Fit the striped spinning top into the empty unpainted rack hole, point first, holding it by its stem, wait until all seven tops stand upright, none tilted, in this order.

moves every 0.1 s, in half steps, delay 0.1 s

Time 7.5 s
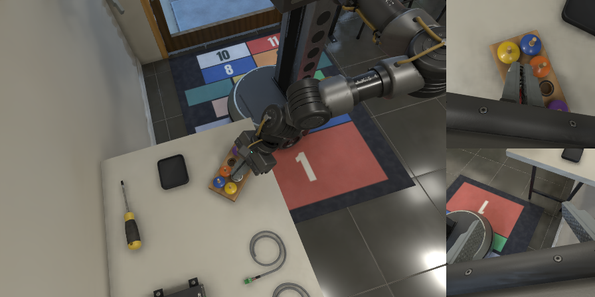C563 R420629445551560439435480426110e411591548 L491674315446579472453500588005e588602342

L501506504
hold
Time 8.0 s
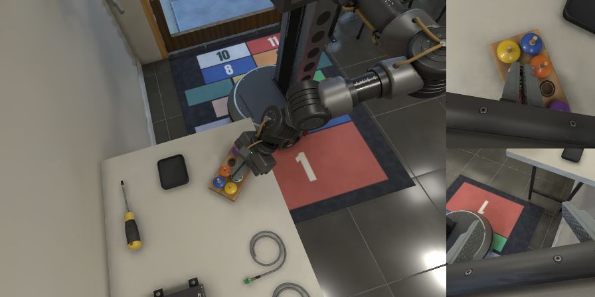C563 R420629445551560439435480426110e411591548 L491675315446579471453500588005e588602342

L502502502500500500519
hold
hold
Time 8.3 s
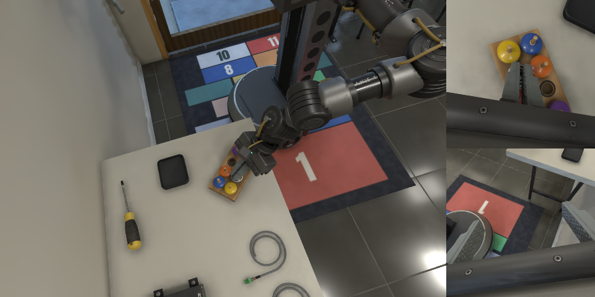C563 R420629445551560439435480426110e411591548 L491675315446579471453500588021e588602342

hold
hold
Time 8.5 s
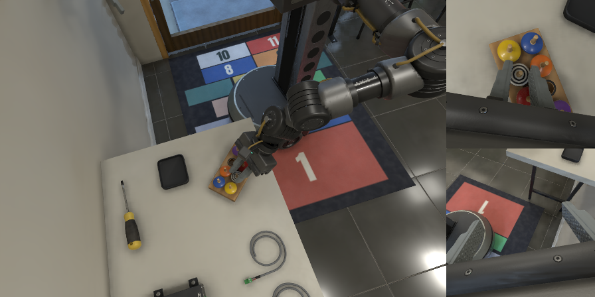C563 R420629445551560439435480426110e411591548 L492675315446579471453500588024e588602342

hold
L501490504
L505478505
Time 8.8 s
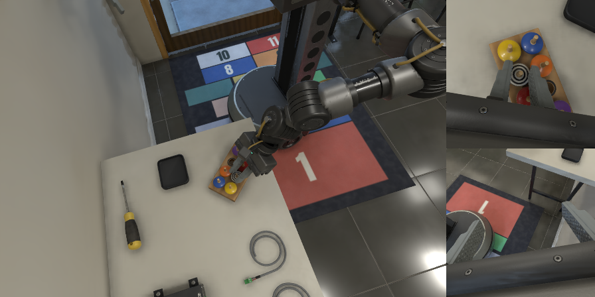C563 R420629445551560439435480426110e411591548 L491674315446579471453500588024e588602342

L514458507
L523438514
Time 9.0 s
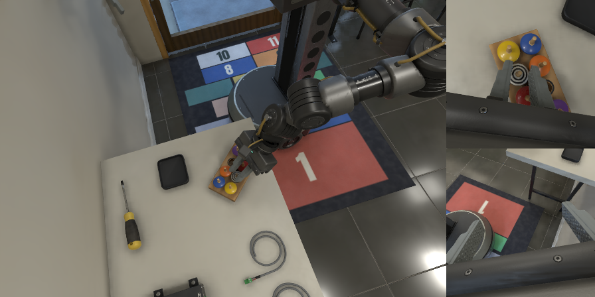C563 R420629445551560439435480426110e411591548 L492672316446579471453500588024e590600343

L533428520
L538428525e543462522
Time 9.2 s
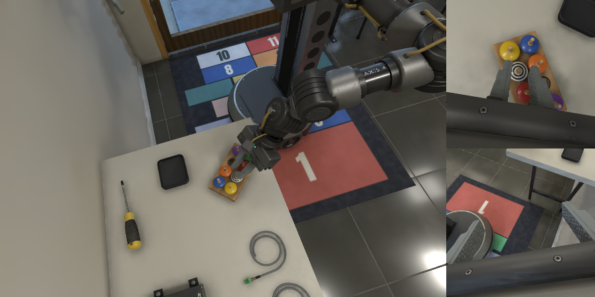C563 R420629445551560439435480426110e411591548 L496662318446579471453500588024e594596344

L542430526e546464525
L547432527e549466529
